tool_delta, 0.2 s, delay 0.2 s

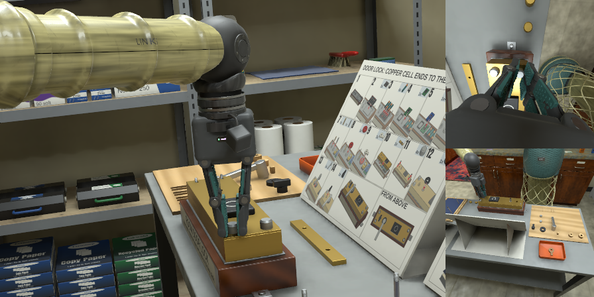R -11 278 831, 0 100 0, -100 0 3, 13. Camera 381, -2 21 98, 100 8 0

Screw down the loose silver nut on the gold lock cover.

R500500500500500507514
